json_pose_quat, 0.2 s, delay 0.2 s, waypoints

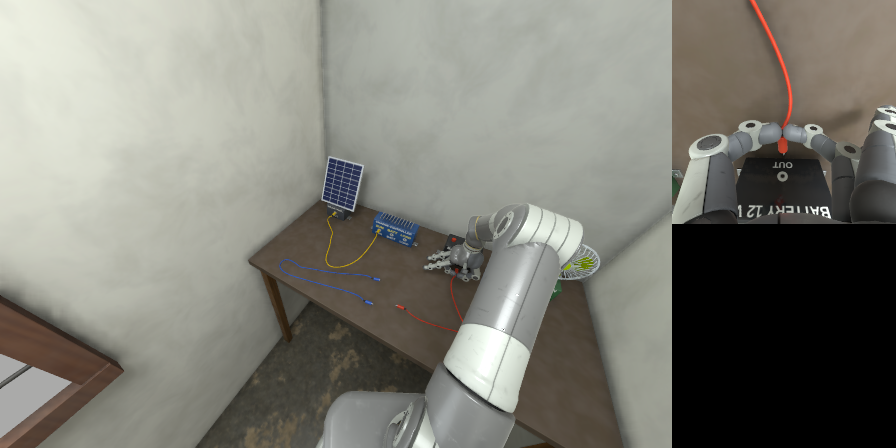R 628 -331 982, 4 -1 -100, 51 86 1, 1, tips 0 -15 158, 30 119 162, 0 9 160, -30 119 162. Base. Camera 26 159 1771, 76 3 -65, 3 -100 0
{"arm": {"position": [0.628, -0.331, 0.982], "rotation": [0.020, 0.263, 0.965, -0.002], "gripper": 0.001, "thumb": [0.000, -0.015, 0.158], "index": [0.030, 0.119, 0.162], "middle": [0.000, 0.009, 0.160], "ring": [-0.030, 0.119, 0.162]}, "base": [0.000, 0.000, 0.000]}

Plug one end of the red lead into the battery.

{"arm": {"position": [0.631, -0.332, 0.978], "rotation": [0.023, 0.259, 0.966, -0.004], "gripper": 0.000, "thumb": [0.000, -0.012, 0.156], "index": [0.030, 0.120, 0.161], "middle": [0.000, 0.004, 0.157], "ring": [-0.030, 0.120, 0.161]}}
